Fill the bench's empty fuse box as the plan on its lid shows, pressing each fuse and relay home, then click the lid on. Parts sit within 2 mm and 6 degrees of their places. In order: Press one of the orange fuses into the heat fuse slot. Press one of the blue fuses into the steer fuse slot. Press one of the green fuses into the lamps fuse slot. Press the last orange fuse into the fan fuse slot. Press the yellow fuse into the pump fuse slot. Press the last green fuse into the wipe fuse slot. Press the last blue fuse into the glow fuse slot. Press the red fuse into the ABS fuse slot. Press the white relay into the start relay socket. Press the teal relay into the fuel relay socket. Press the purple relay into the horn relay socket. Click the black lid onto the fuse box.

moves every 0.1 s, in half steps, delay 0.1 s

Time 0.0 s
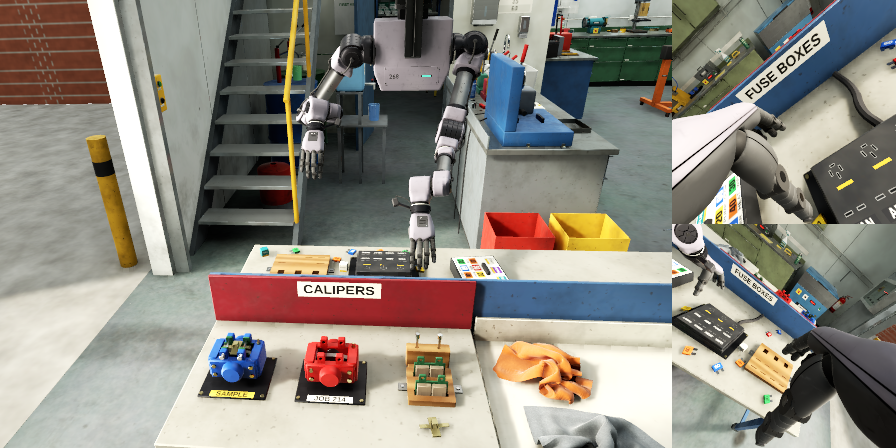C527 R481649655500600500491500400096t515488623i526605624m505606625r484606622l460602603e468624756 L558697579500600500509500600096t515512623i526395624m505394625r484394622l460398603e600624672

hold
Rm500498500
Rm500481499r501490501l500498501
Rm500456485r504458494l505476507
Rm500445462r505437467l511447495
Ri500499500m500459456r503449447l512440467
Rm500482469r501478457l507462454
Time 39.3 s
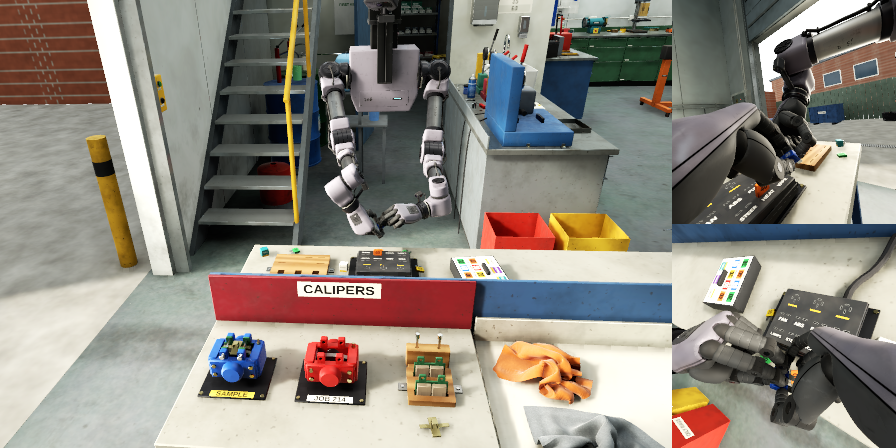C527 R530696630559554559519563424014t515526608i522564609m505545563r488543555l472539551e503637699 L532692629422562506554561559003t515463624i521444625m505445624r488458557l472460552e594657715

B490438487
B491444488
B492452490
B493462492
B495473495
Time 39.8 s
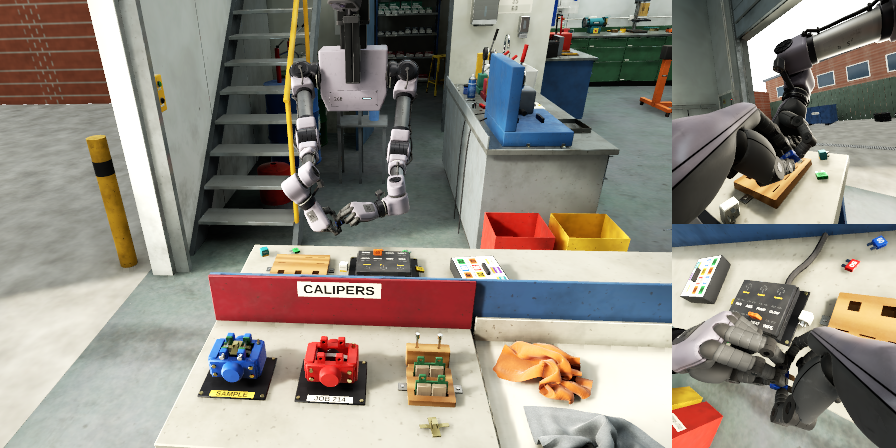C527 R494696637562554557515563424014t515526608i522564609m505545563r488543555l472539551e469637707 L496692636422562510556561556003t515463624i521444625m505445624r488457556l472460551e560657720

B497483497
hold
hold
hold
hold
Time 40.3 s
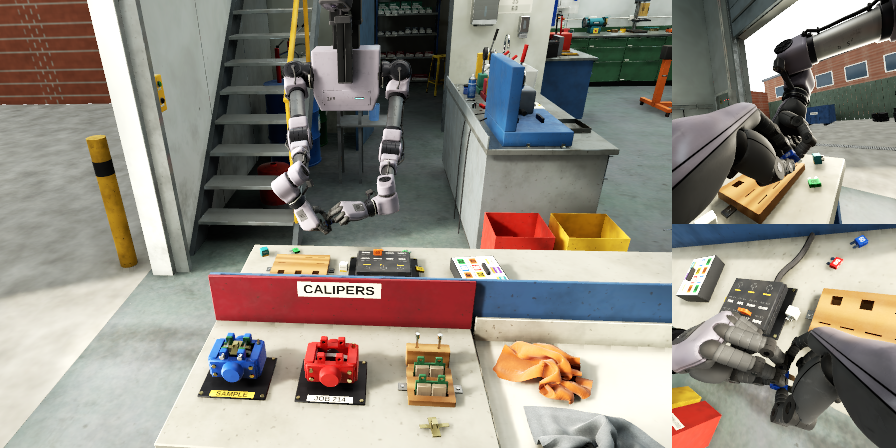C527 R488696639562554556515563423014t515526608i522564609m505545563r488543555l472539551e460637710 L490692638423563510557561556003t515463624i521444625m505445624r488457556l472460551e552657721

hold
hold
hold
R503498499t502506498i500494497 L503498499
R503496499t500501500i500499500 L504496500
R497490492t500499500i500501500 L513490499
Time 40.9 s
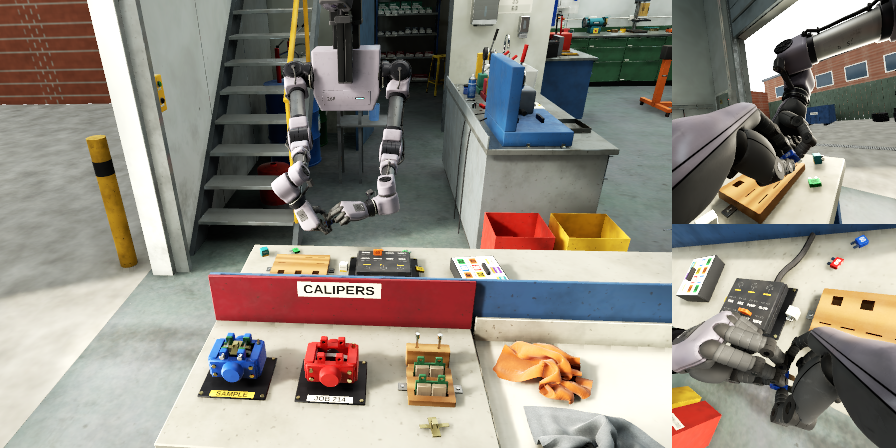C527 R488696639562554556515563423014t515526608i522564609m505545563r488543555l472539551e461637710 L490692638423562510556561556003t515463624i521444625m505445624r488457556l472460551e552657721

R485488488 L522484498
R472488485492494505500t500499499i500501499 L536482490502494494500
R464492486481488510500t500497500i500504500m500499503r500499503l500499502 L545484483503486486500
R458504493470480516500t500494500i501507500m500499506r500498506l500499504 L560494472506472472500
R453514499462474522500r500497507l500499506 L571502461510460461500
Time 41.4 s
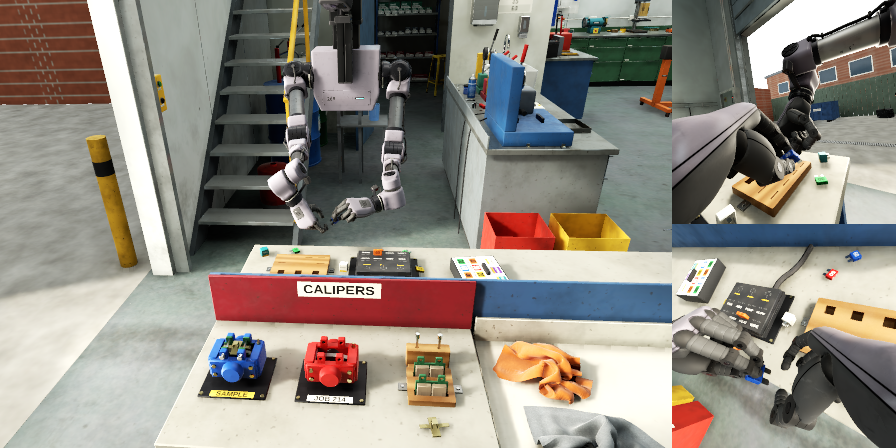C527 R484693636558560555516558420017t515524608i523567609m505544563r488542556l472539551e459635709 L497688636425566508557558559003t515463624i521444625m505445624r488457556l472460551e555659724

R450518502456472526500t500498500i500504500m500500506r500499506l500499505 L581506451513452454500
R451518505456472526500m500500506r500500504l500499504 L581506450511452453500
R451518505457470524500r500500503 L584506448510450450500
R452518503458472525500l500500502 L580506447510450450500
R449520504456470526500 L581506445513450449500
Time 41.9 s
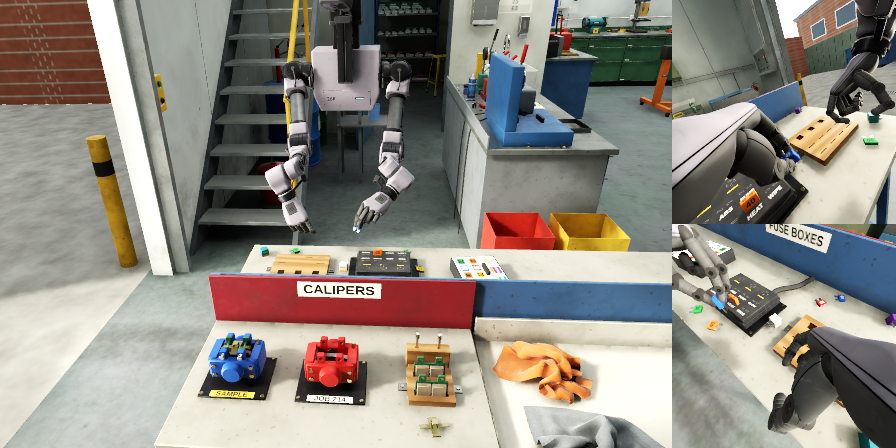C527 R470698636531587539528531409023t515520608i523573609m505543573r489540565l473537558e459647718 L518690624455589492545531584003t515463624i521444625m505445624r488457556l472460551e552661727

R453520506457472524500 L578508448512452451500
R456520504459472523500 L567510453510458457500
R457522505462476522500 L555514461507466464500
R468526505473482515500 L535528477505478476500
R481528504484488509500 L517540489501490487500
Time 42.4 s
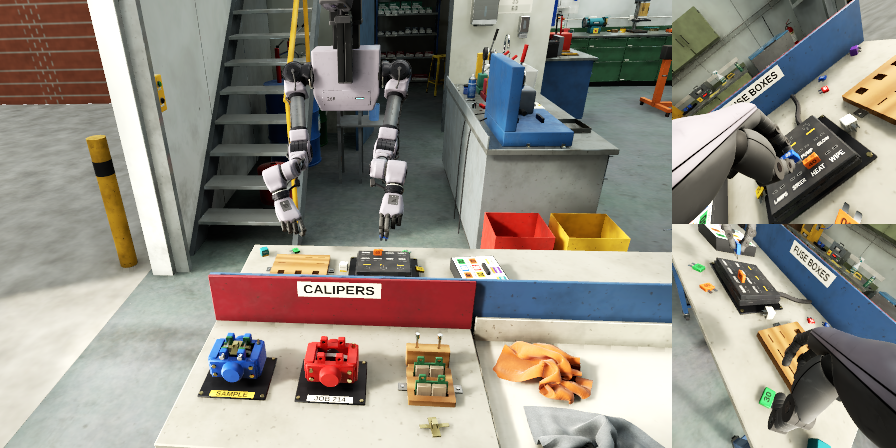C527 R457704636505600508546505411023t515520608i523573609m505544574r489540566l473538560e458657731 L538693611494599492517509598003t515463624i521444625m505445624r488457556l472460551e546654719

R491524501492494505500 L503540497500496494500
R496516500 L501524498
R500508500
L500504500
Lt505473488i499516493
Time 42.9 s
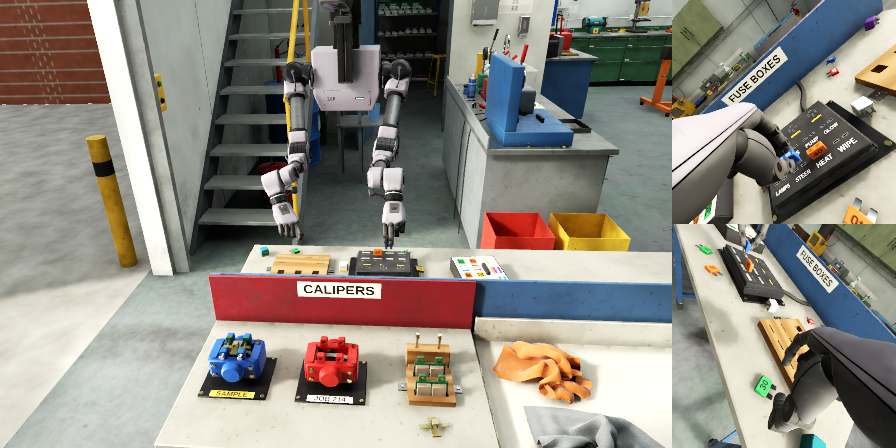C527 R454709636500600500551500414023t515520608i523573609m505544574r489540566l473538560e457659734 L540700610501600492512508599003t515463624i521444625m505445624r488457556l472460551e546653718

R500500500
R500502500 L500502500
R501512498 L501510496499500502500
R500524496501502498500 L504518495501502503500
R499534497 L505520493
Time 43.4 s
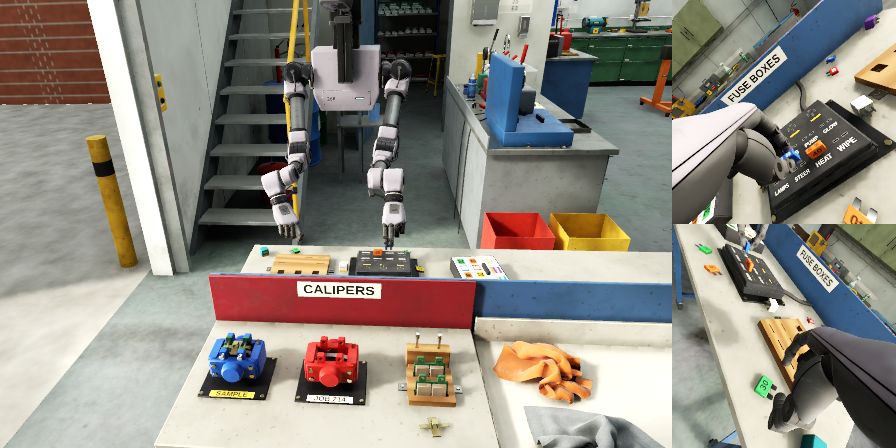C527 R454710636500600500551500414023t515520608i523573609m505544574r489540566l473538560e457659734 L540701610500600492512508599003t515463624i521444625m505445624r488457556l472460551e546653718

R499538497500502500500 L503518493499500502500
R500546500 L501518496
R502550501 L503518499
R499542502 L502512501
R500524500
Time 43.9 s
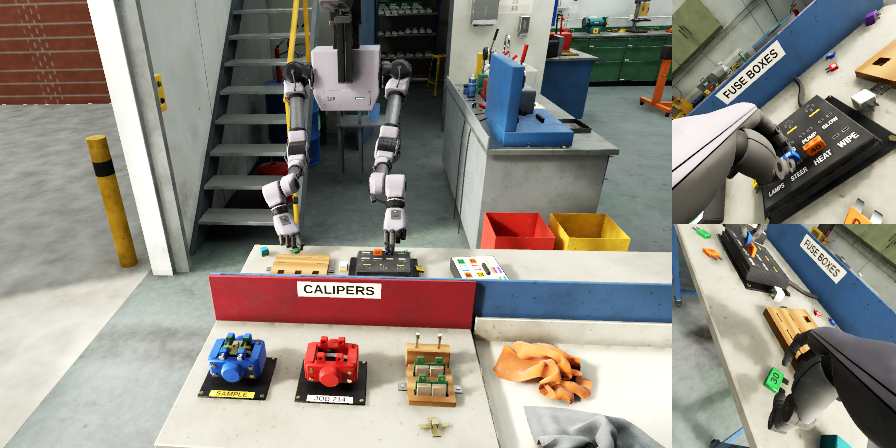C527 R454721635500600501550500413023t515520608i523573609m505544574r489540566l473538560e456658732 L541706608499600492513508599003t515463624i521444625m505445624r488457556l472460551e547652716

R498512499
hold
R499502502
Ri500501501
Rt500499501 Lt506468484i498519491m500513493
Ri500501501 L500512504t508455472i498527486m500521488
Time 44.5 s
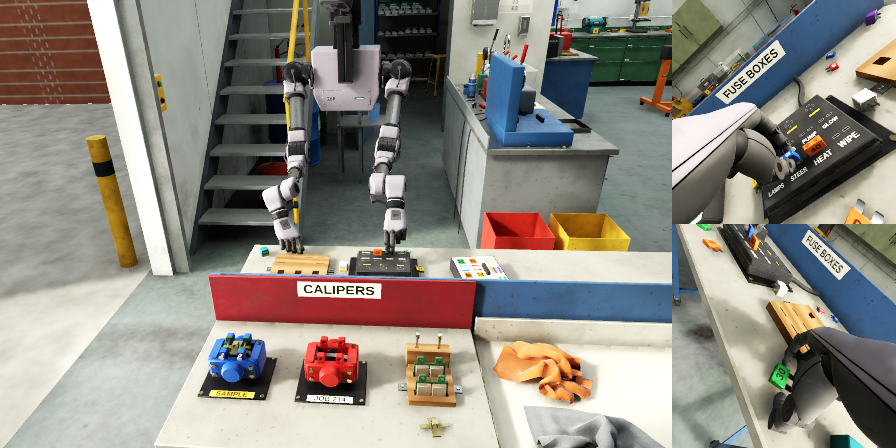C527 R454724635500600500550500413023t515520608i523573609m505544574r489540566l473538560e456658732 L541706608499600492513508599003t515463624i521445625m505445624r488457556l472460551e548652716

L502520507t509454469i498528485m500521487
L502528511t509454469m500522487
L501534513m500522486
Rt500499500 L502542518
Ri500502501 L502546522t508454469
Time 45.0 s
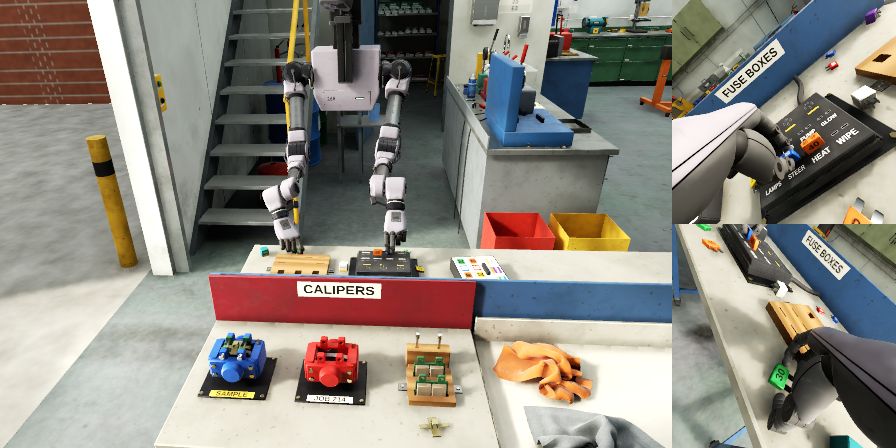C527 R454723635500600500550500413024t515519609i523573610m505544574r489540566l473538560e456658732 L541708609499600491513509599002t515461623i521444625m505445624r488457556l472460551e548653717

hold
L501540520
Rt500501500
hold
Rt500503500i500499500 L501538520t506464480i498522490m500517490
Rt500505500i500495500 L501526513504500500500t502486495i499508497m500506497
Rt500505500 L502514507503500499500t500501500i500499500m500501500
Ri499495500 L501506503500500500500m500500501
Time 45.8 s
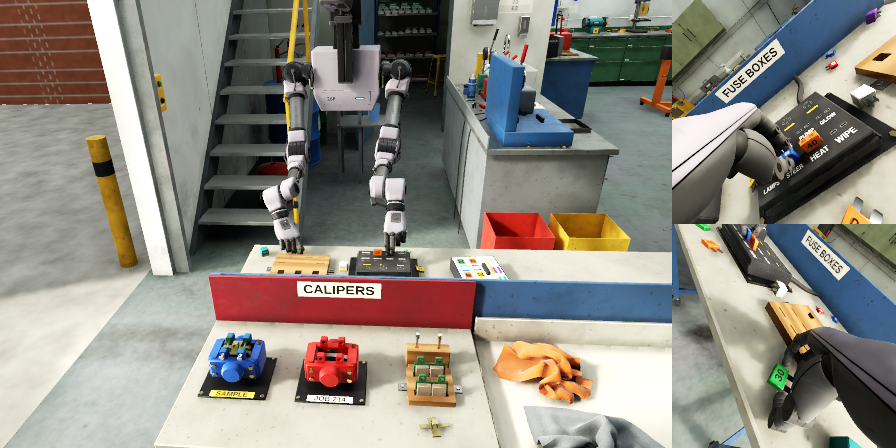C527 R454723634500600500550500413021t515522608i523572610m505544574r489540566l473538560e456658732 L541709609499599490513510599003t515461623i521444626m505444624r488457556l472460551e548653718

Ri499495500 L500498500t500501500m500500499
L500480500i500500499m500500499
Rt500498500i500499500 L500462500t500502500i500498500m500498499
Rt501502499i500497498m500500499r500500499l500500499 L497448503499502502500t500507500i501493499m500493500r500501503l500501502
Rt501507498i499493497m500500497r500500497l500500497 L491448507496506505500t500507500r500502506l501502505
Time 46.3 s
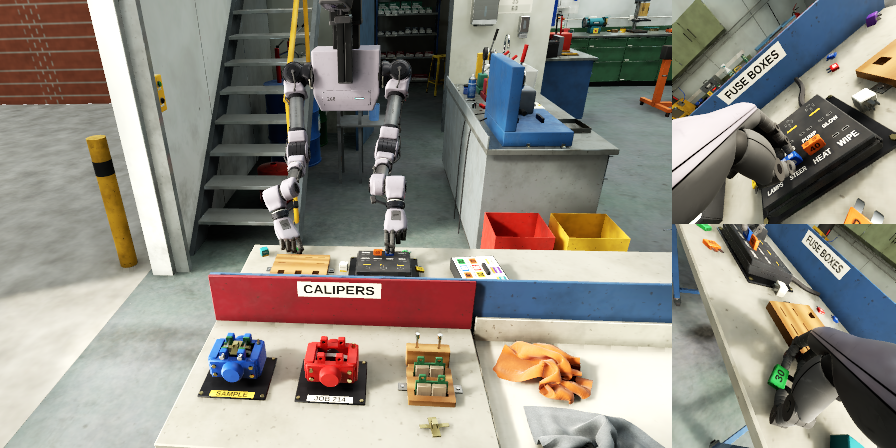C527 R454723635500600500550500413016t515524608i523566609m505544574r489540566l473538560e456658732 L541705609499599490513510599008t515464624i521441625m505442624r488457556l472460551e548653718

R500496500t501509498i499492497 L471464521488520515500i500496500m500496501r500503507l501503506
R500486500t501510497i499491497m500500497r500500497 L450480536478534524500t500502501r500501506l500502505
R502468501501500498500i499491497m500500497r500500497l500500498 L433488547472544530500r500500504l500501504
R509456499504502495500t502510497m500500497l500500498 L427490551470548534500r500500503
R530454490514508486500i499490496m500500497r500500497l500500498 L425488551467550537500
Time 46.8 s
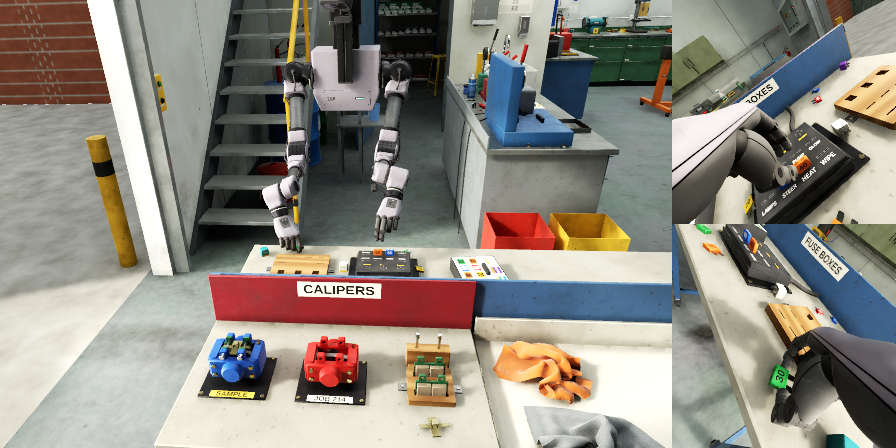C527 R454721636501600501550500413013t514526608i523565609m505544570r489540562l473538556e456659732 L531696615481596479530526592021t514471624i522435625m505436625r489460564l473463558e548660727

R551460485524514475500m500500497r500501497l500500498 L426488549467552537500
R565466482532518465500 L426490547469550537500
R571466482536522460500m500500497r500501498l500501498 L425490546469550537500
R573468483536522460500 L429492546469548535500
R573470483536522460500 L434492539471546532500
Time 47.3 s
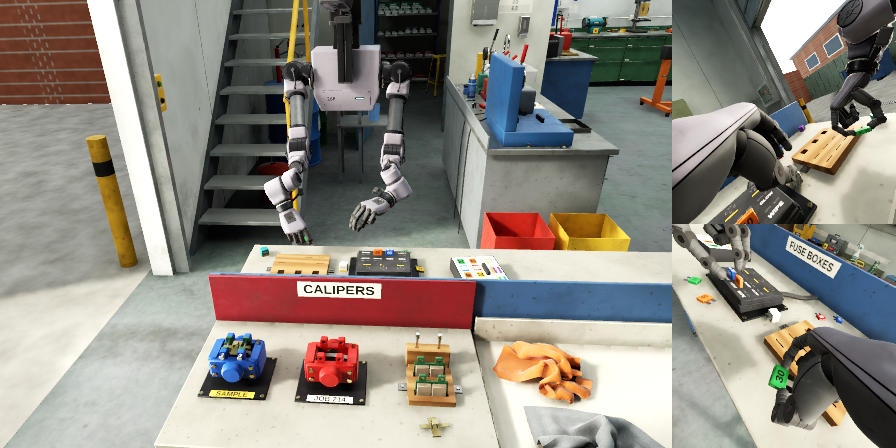C527 R468710633525595520539509409013t514526608i522565609m505544565r488541558l473538553e458651723 L510693627443577471551561561021t515471625i522435625m505436625r489460566l473463559e555665734

R568472483533520463500m500501498r500501499l500501499 L441502525479534526500
R560476484530518466500 L444514511487522518500
R541484492522512476500 L449526498495510509500
R523490496512508485500r500501499l500501499 L454530491499504504500
R510496497 L468524490
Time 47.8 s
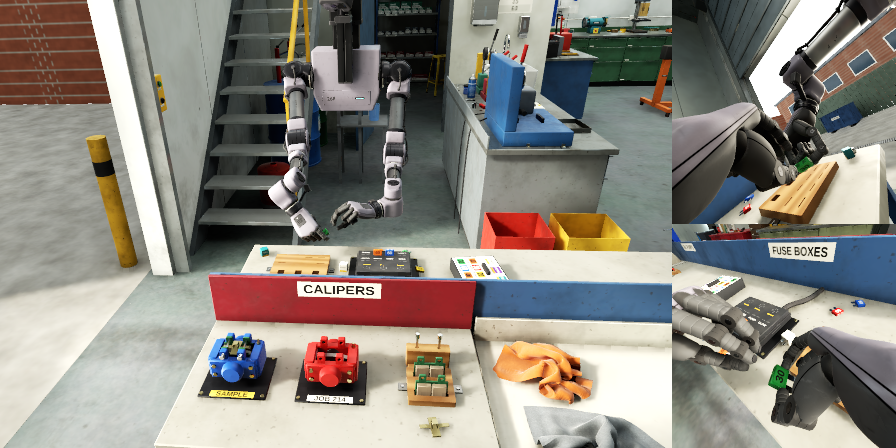C527 R485703630555575538529525408013t514526608i522565609m505545562r488542556l472539552e458639711 L495694632423560476550579536021t515471625i522435625m505436625r489460566l473463559e556660726

L479518494
hold
hold
L500500500
hold
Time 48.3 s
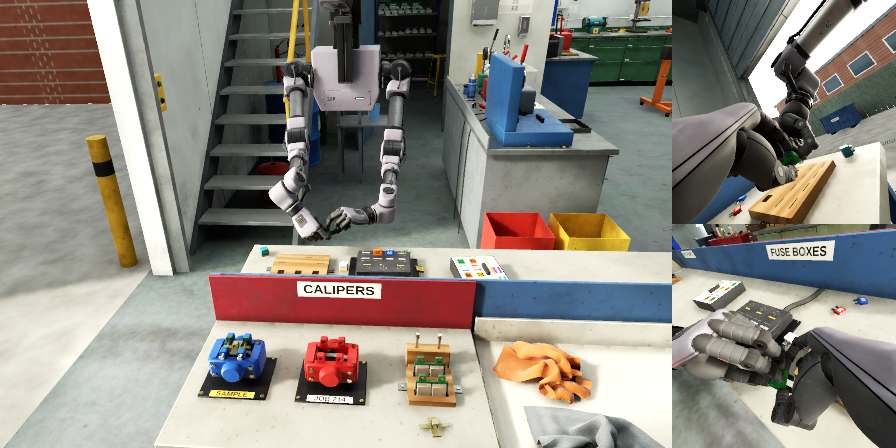C527 R486703630557572538529526408013t514526608i522565609m505545562r488543555l472540551e458638710 L490697631423559476550579536021t515471625i522435625m505436625r489460566l473463559e553657721

L498502499500502500500t500497500i500502500m500501500
L495504496503506499500t500494500i499505500m500505500
R500500500 L494504493503510499500i499506500
L496502494502508501500t500494500i499506500m500505500
L499500497502504501500t500494500i499506500m500505500
Lt500494500i499506500m500505500
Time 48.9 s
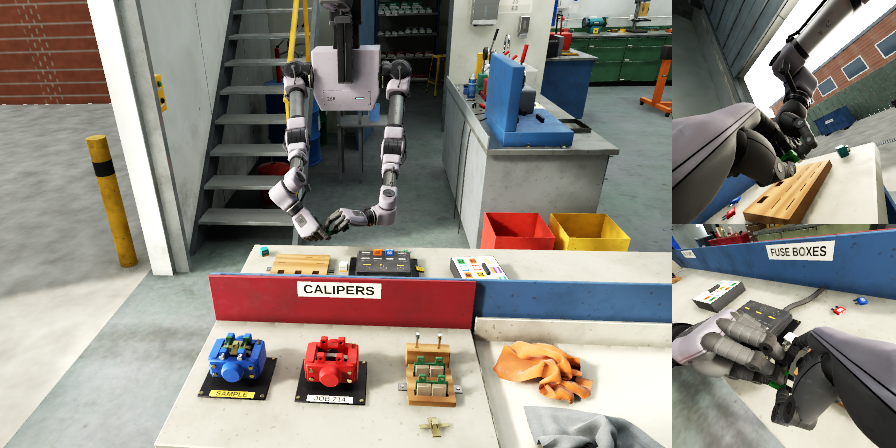C527 R486703630557573538529526408013t514526608i522565609m505545562r488543555l472540551e458638711 L488698630422559481551579534009t515465625i521441626m505441625r489460566l473463559e553652715

Lt500500499i500501499m500505500
Lt501491497i500505498m500502499
L498502499t502480492i499510496m500506496r500500498l500499498
Lt504471487i499514494m500510493r500500497l500500497
Lt504470487i499516494m500512493
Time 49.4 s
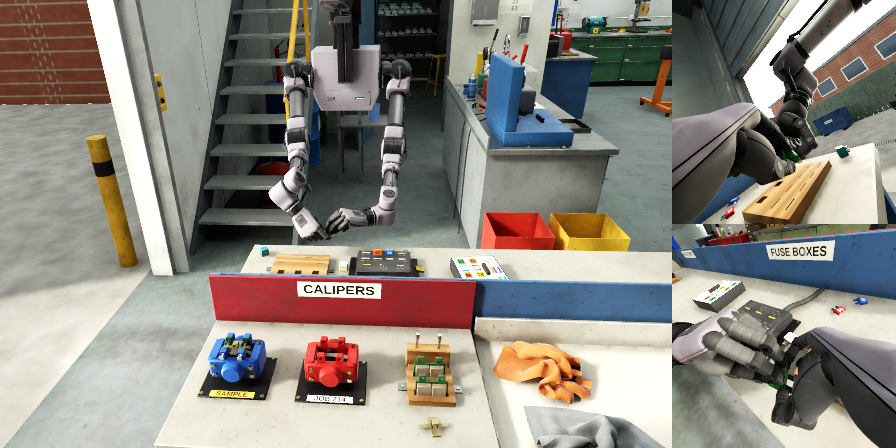C527 R486703630557573538529526408013t514526608i522565610m505545562r488543555l472540551e458638710 L488698630422560482552578534005t514463625i521444626m505444625r489460566l473463559e553652714

Rt503507498i500492497 Lt504472487i499516493r500500497l500500498
R502498501t501502499i500497499 L502498501r500500497l500500498
R504496501t500499500i500501500 L506496502l500500498
R499490497 L514490503r500500497l500500498
R487484495t500499500i500501500 L522486504
